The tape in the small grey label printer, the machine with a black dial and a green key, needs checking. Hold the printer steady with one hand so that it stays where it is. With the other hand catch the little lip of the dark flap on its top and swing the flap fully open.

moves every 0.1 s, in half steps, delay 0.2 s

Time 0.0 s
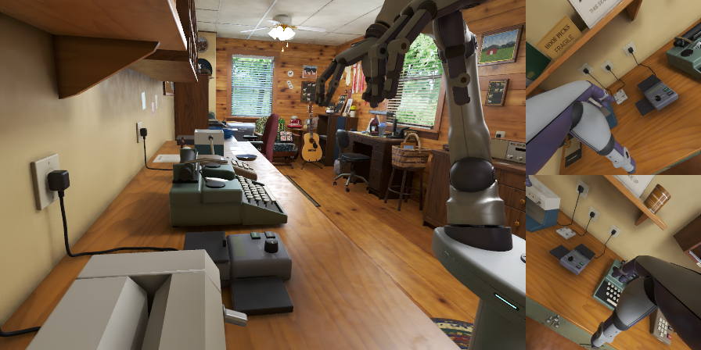C513 R550499439500600499402500480106t516488636i528615637m505616638r482616634 L549496354500600500598500519106t517512636i528385637m505384638r482384634

hold
Rm500498500
Rm500480500r501490502
Rm500458495r504459498
Rm500435476r506431479
Rm500440461r505430459
Rr503457464
Rr501481473
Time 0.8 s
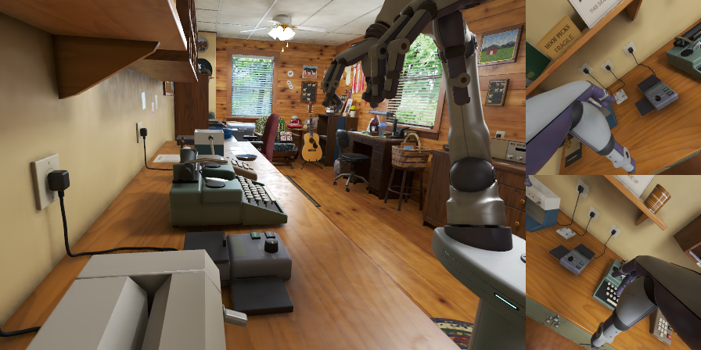C513 R550499439500600499402500480084t516488636i528615637m505562627r487562626 L549496354500600500598500519106t517512636i528385637m505384638r482384634

Rr500494487
Rm500499498r500497492
Rr500499496 Lm500501500
Lm500519500r501510502
Lm500542495r504541499
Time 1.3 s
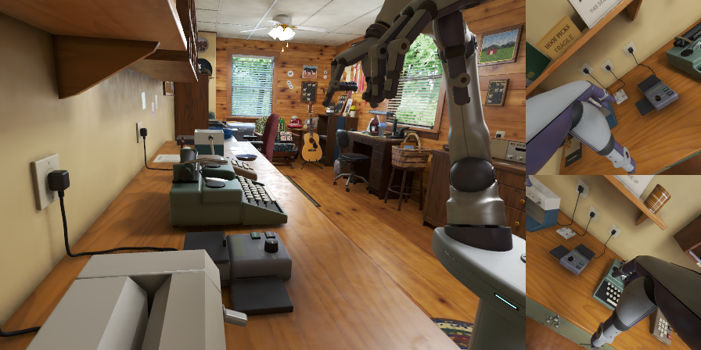C513 R550499439500600499402500480072t517488636i528615637m505537599r489531589 L549496354500600500598500519106t517512636i528385637m505384638r482384634

Lm500565476r506569479
Li500501500m500560461r505570459
Lm500538466r503544463
hold
Lr500505490
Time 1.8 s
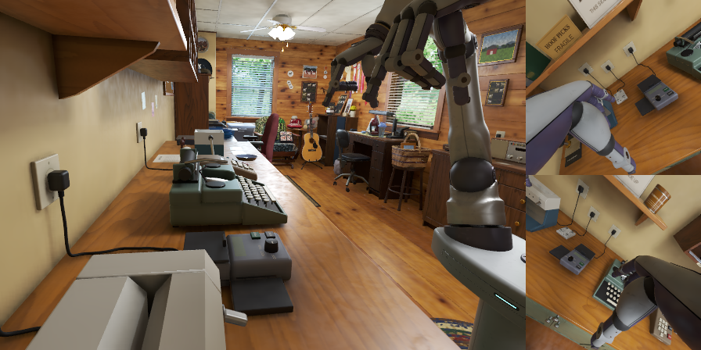C513 R550499439500600499402500480072t517488636i528615637m505536599r489531588 L549496354500600500598500519075t516512636i528386637m506456611r489459609

Ri500499500 Li500501500r500503491
R492508490498496501500t500506501i499494501 L485506506t500494501i499509501
R477520477496490500500t500511501i499488501 L465516515501500502500t500489501i499514501
R464534465492486501500t500508501i499491501 L442528522503500501500t500488501i499514501
R455542454490482502500t500505500 L424536530503500503500t500488500i499512500
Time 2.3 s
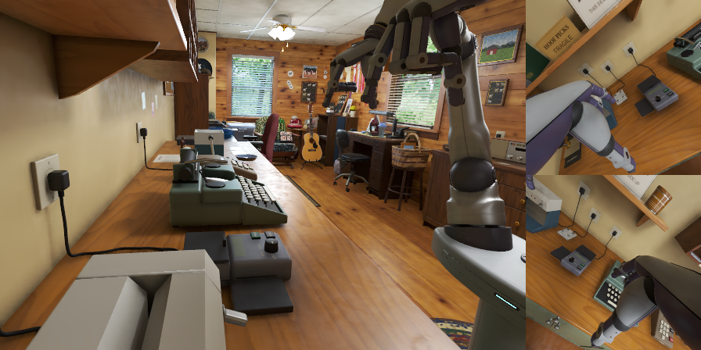C513 R548501437500600498403499477063t517493637i528609638m506536599r489531588 L546498355499600500598501519062t517507637i528394638m506463599r489469589

R451550449488478503500t500502500 L417542535503500503500t500489500i499511500
R450554447486478504500t500509501i500493501m500499498r500499498 L417544535503500503500t500488500i499510500
R451558451486478504500t500502500i500499500m500500501r500500499 L417548535504500505500t500488500i499511500
R451560451488478503500t500506501i500495501m500500499 L418552532t500489500i499511500
R453562455488476503500t500516500i499485500m500499496r500499496 L419554534504502505500t500490500i499512500
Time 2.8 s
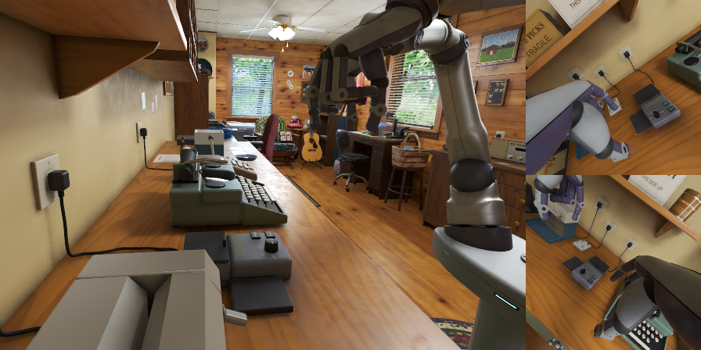C513 R536513424499599488408494461050t517501637i527601639m506536598r489530588 L526508364498600503598501519037t517491637i526410638m506463599r489469589

R455566456486476502500t500499500i500502500m500501500r500500501 L421556533504502505500t500491500i499508500
R459566459486478502500t500508500i500494500m500499498r500499498 L425558529502500506500t500491500i500506500
R460570460486478504500t500490499i501509499m500501503r500501503 L427564528502500506500t500502500
R463572463486478504500t500493499 L434566528504500505500t500494498i499512497m500501497r500501498
R466578466488478503500 L434572528t500498500i500502500m500500499r500500499
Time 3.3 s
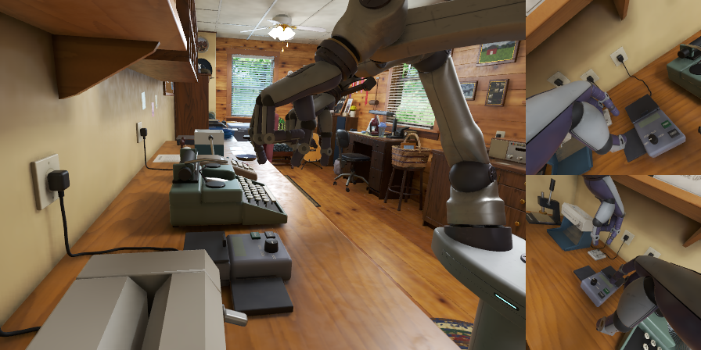C513 R523530412501597477419487442040t517509638i526595640m505536596r489530586 L504524373495600506598504518016t517476637i525424639m505463599r489469588

R470578469488478503500 L438574524503500503500t500495500r500500501
R471580473487478501500 L445578523504500505500t500497501m500500501r500500501
R477574477487480501500 L453576517504500505500t500492499i499507498m500501499r500500498
R485560485490484502500 L467562514t500499500i500499500m500500501r500500499
R490542491492488501500 L480542508502500504500r500500501
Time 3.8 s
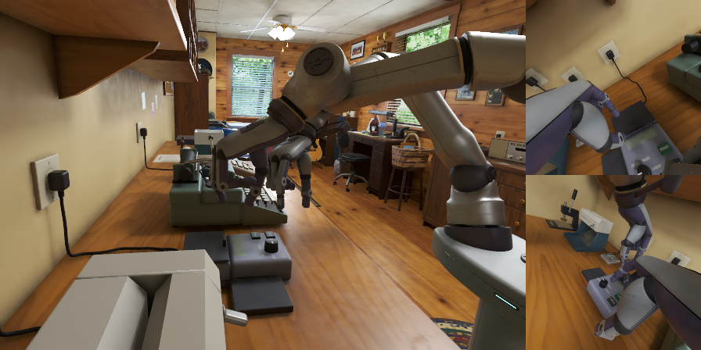C513 R514552403504594467433478429051t517501637i527601639m505536598r489531588 L488544380493599510598506518011t517472637i524427638m505464598r489469588

R494524496 L489524505r500500501
R499508498498498501500 L496508500r500500501
hold
hold
R500500500 L500500500
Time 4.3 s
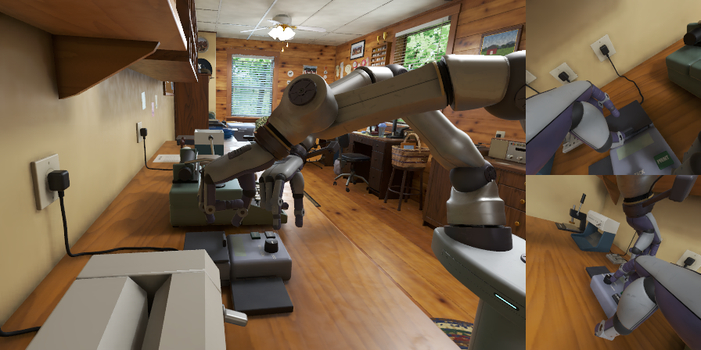C513 R513560401505593463439474425051t517501637i527601639m505537598r489531588 L483552382491599511598507518010t517472637i524426638m505464599r489469588

Lt500499500i500501500
R497510499500502500500 L499508503t500495500i500506500
R494524496500508500500 L499522503500502500500
R494532496 L499530503t500495500
R497528497500504500500 L498530501t500495499i499506498m500500499r500500499
R498522501 L498526501t500499500i500501500m500500499r500499500
R502516499 L500524500i500499500m500500499r500499500
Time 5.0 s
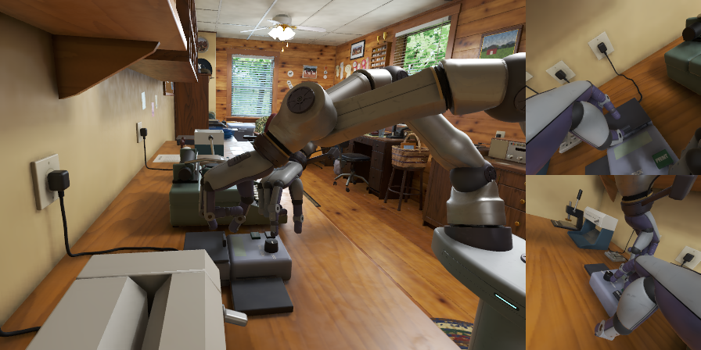C513 R512564400504593463436474428051t517501637i527601639m505536598r489531588 L483556382491599511598507518003t517467637i524432638m506464599r489470588

R502514499 L500518500m500500501r500500501
R502516499 L502514499i500499500m500500501
R503520501 L500510500t500499500i500501500r500501500
R504522500i500499500 L499508498t500493498i499507498m500501498r500501498
R506522500i500498500 L500506500t500497500i500502500m500500499r500500499
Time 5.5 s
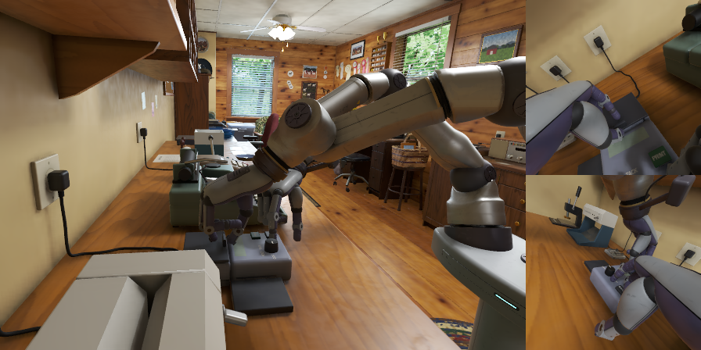C513 R511567400503592462436473429052t517501637i527602638m505537598r489531588 L483562382491599511598507518002t517466637i524432638m506464599r489469589

L500504500t500494499i499505499r500500499
Ri500496500 Lt501489497i499510496m500502495r500501496
Ri500495500 Lt502481493i499518492r500501495
R504518498507498495500 Lm500502495r500501495
Ri499493501 Lt501483494i499512495m500502495r500501495
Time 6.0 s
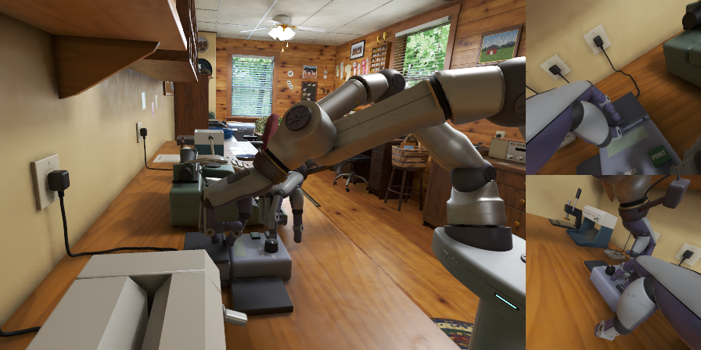C513 R512568400502592461436471429053t517501637i527604638m505537598r489531588 L483563382491599511598507518000t517462636i523438637m505464598r489470587

L498494501m500502495r500501495
Ri499492502 L498488501m500502495r500501495
Ri499491502 L497482499t501483494i499513495m500502495r500501495
Ri499490502 L496476500i499513494m500502495r500501495
Ri499490502 L493472499t501483494i499514493m500502495r500500495
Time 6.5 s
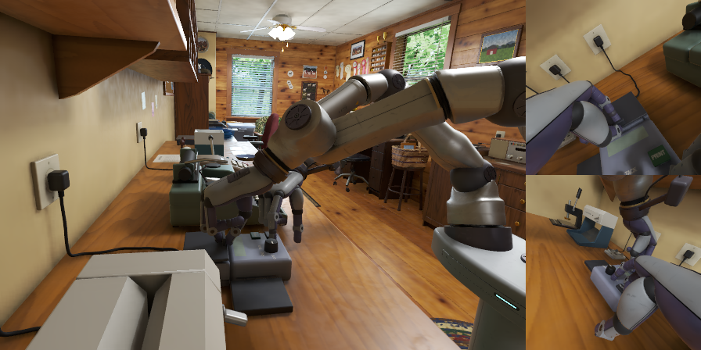C513 R512568400502592461436471429054t517501637i527605637m506536598r489531588 L483562382491599511598507518000t517459635i523442636m506465593r489472578

Ri499489502 L491472499i499516492m500502495r500500495
L488472498
Ri499489501 L484472498t501490497i499513495m500501497r500500499
Ri499488501 L481472497t500497499i500504498m500500499r500500501
L484478498t500501500i500501499m500500501r500500502
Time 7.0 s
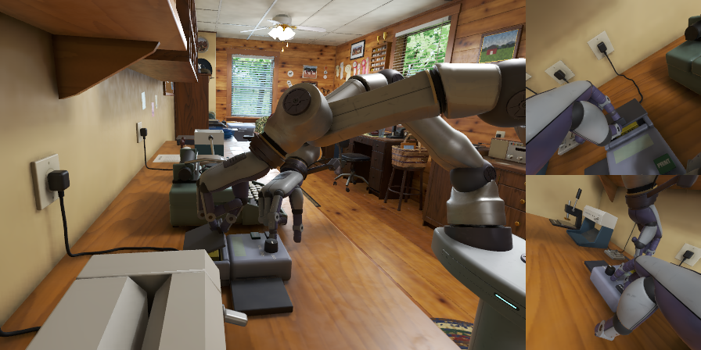C513 R512568400502592461436471429053t517501637i527604638m506536598r489531588 L481555382492599511598506518000t518457635i523439637m506467589r489472571

Ri499488501 L491488499t500502500i500501499
Ri499487501 L497498499t500502500i500498500m500500501
Lt499503500i500496500
Lt499507501i501493501m500499502r500500504
Ri499486501 Lt499514501i501487501m500499504r500499509
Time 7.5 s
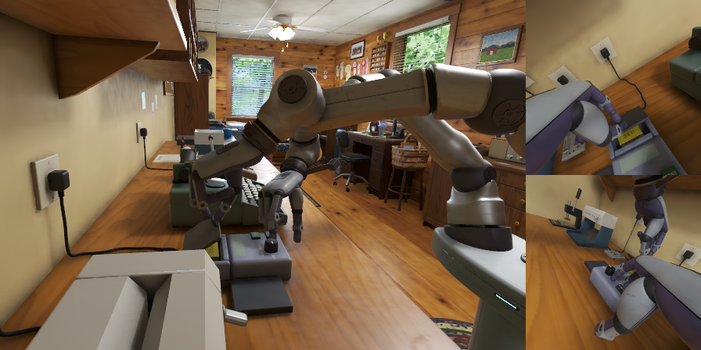C513 R512568400502592461436471429053t517501637i527603638m506537598r489531588 L479551382491599511598507518000t518459635i523439637m505466590r489472573

Lt499517501i502484501m500499505r500498510
Ri499486500 Lt499514501i501487501m500498506r500498510
Ri499485500 Lr500498507
Lr500499505
Li500499500
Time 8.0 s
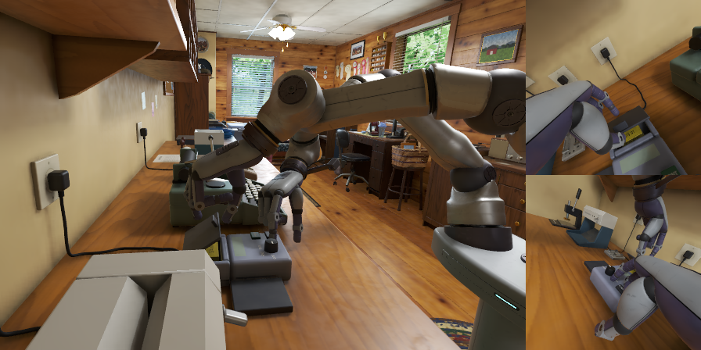C513 R512568400502592461436471429053t517501637i527603638m505536598r489531588 L479551382491599511598507518016t517476637i525421638m505465595r489471583

L503508503499500503500m500500501
Ri499484501 L512520508499500507500
L509524505496498512500
L499524503497500514500
Ri498483501 L488520503499502513500
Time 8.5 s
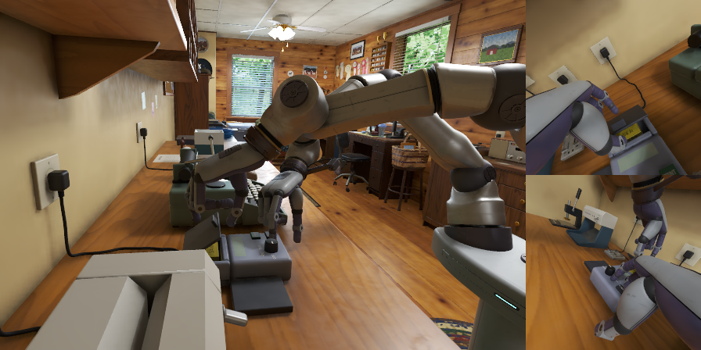C513 R512568400502592461436471429052t517501637i527603638m505537598r489531588 L480553382488599510598510518022t516480637i525418638m505464598r489470588

L478512498499502513500
L474500496498500512500
L474486496499500509500
Ri498483502 L474476496500500511500
Ri498482502 L476472495498500512500
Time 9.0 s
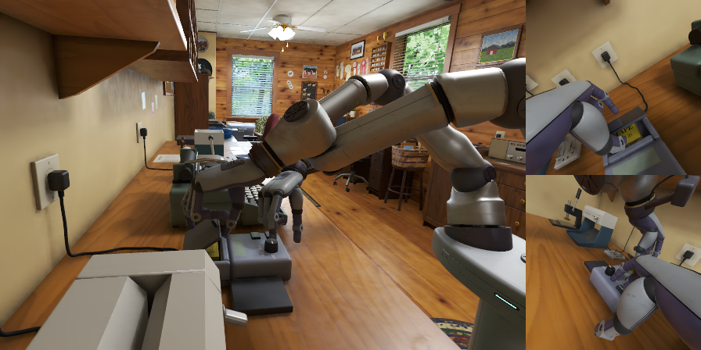C513 R512568400502592461436471429052t517501637i527602638m505537598r489531588 L476557382477597507596522517022t516480637i525418638m505464598r489470588

L474470494498500510500
L472472494499500509500
L472476494498500510500
Ri498482500 L469482493498500510500
R506522500 L465486493498500510500t500499499
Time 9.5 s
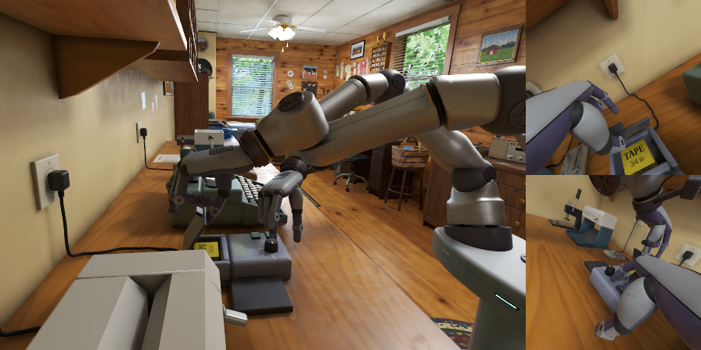C513 R511568400502592461436471429052t517501637i527602639m506536598r489531588 L468548381467594507593532517022t516480637i525418638m506464598r489470588

L465490493498500512500
L470494495499500509500
L477498497499500507500
L485500500
L490500498
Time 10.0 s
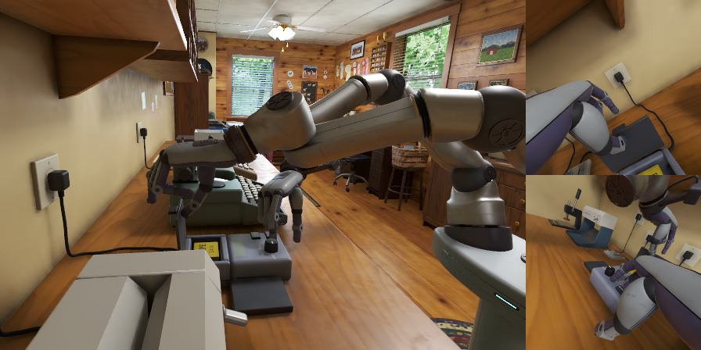C513 R511568400502592460436471429052t517501637i527601638m505536598r489531588 L459545379459591505590540516022t516480636i525418638m506464598r489470588

hold
L500502500
L507498501t500495500
L517494504
L517492504t500496501
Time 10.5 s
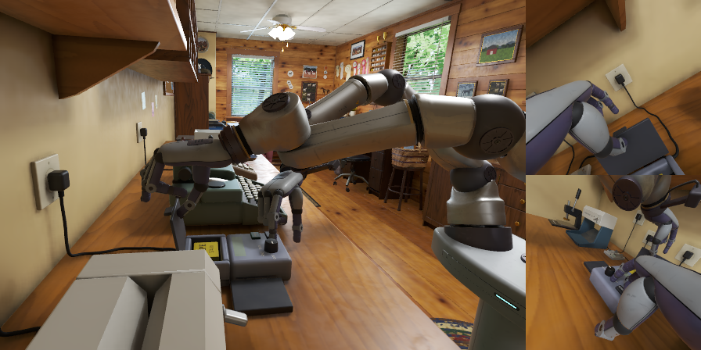C513 R511568400502592460436471429052t517501637i527601638m506536598r489531588 L458545379458591505590541516024t516482636i525418638m505464598r489470588

Lt500500501
L502502499t500501500
hold
Ri499483500
L500500500t500501500i500499500
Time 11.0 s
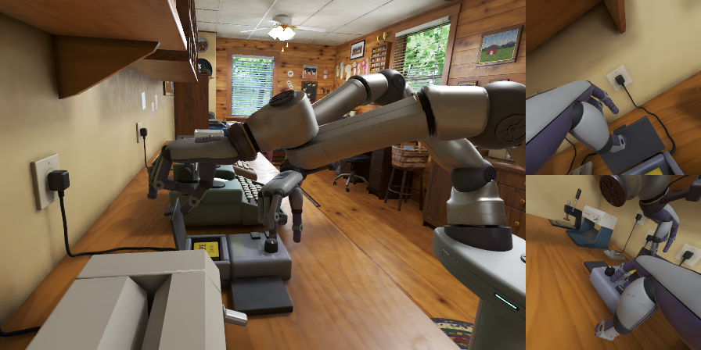C513 R511568400502592460436471429052t517501637i527601638m505536598r489531588 L461544379458591505590541516021t517479637i525418638m506464598r489470588

R506504504 L504484498502500495500t500507500i501494500
R508480508510498492500 L513462499502498488500t500512500i501488500
R513454521510498494500t500495500i499493501 L533446501503500481500t500517500i501484500
R522430538508496494500t500490500i501513502 L556438500504500474500t500518500i502482500
R535426559508496494500t500488499i502522501 L577438503505500470500t500519500i502482500
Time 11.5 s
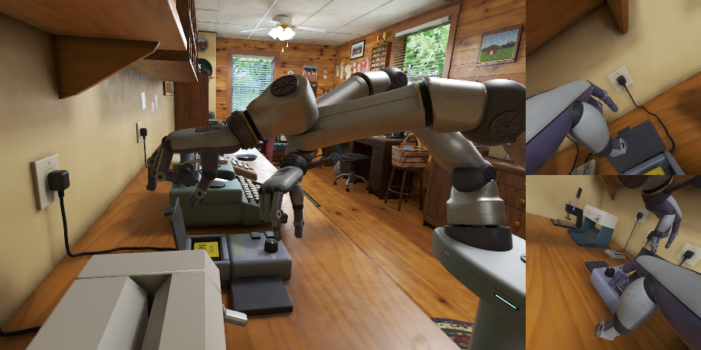C513 R513563402505593464436475428045t517500637i526586639m505537598r489531588 L464537379465593506593534517038t516490637i526407638m505464598r489470588

R542436574508498494500i502519499 L588448502504502468500t500515500i501487500
R542454569508498492500i501514497 L584462498505502470500t501511499i501492500
R538470560506498493500 L571474494504500474500t500505499i500495499
R527482543505498496500 L552486495501498482500
R514490524 L530494498501500491500
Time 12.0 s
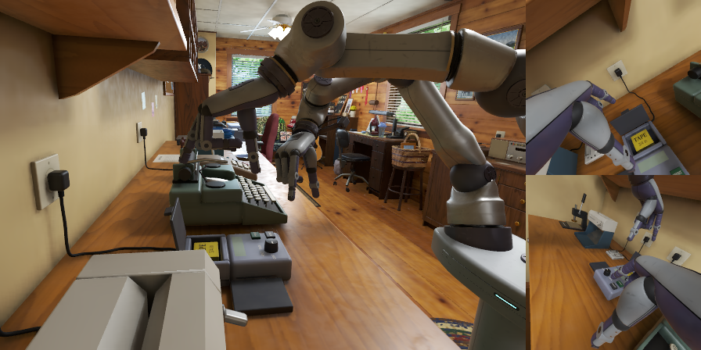C513 R523548418510595469436483425069t516488636i528612638m506537598r489531588 L484526379488599511598510517068t517511636i528388638m505464598r489470588

R506498510 L512498497500500496500
hold
hold
hold
hold
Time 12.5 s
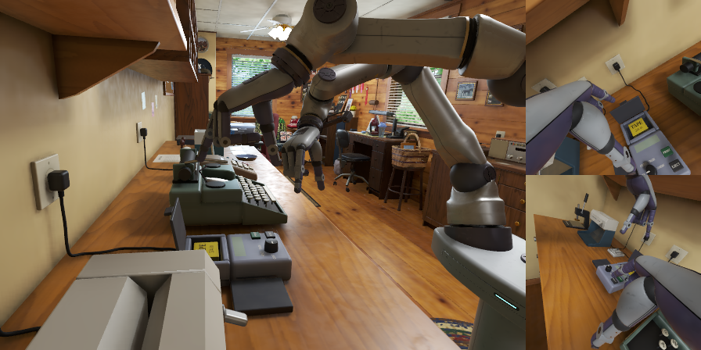C513 R526547423511595471436484424071t516488636i528614638m506537598r489531588 L490524378494599511598504517071t516513635i528386638m506464598r489470588

hold
hold
hold
hold
hold
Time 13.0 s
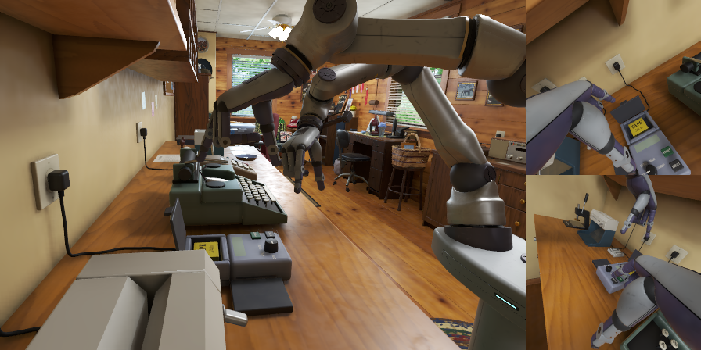C513 R526547423511595471436484424071t516488636i528614638m506537598r489531588 L490524378494599511598504517071t516513635i528386638m505464598r489470588

hold
hold
hold
hold
hold
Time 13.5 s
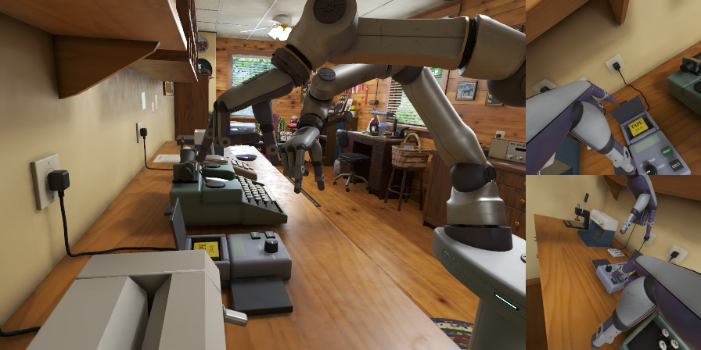C513 R526547423511595471436484424071t516488636i528614638m506537598r489531588 L490524378494599511598504517071t516513635i528386638m506464598r489470588

done
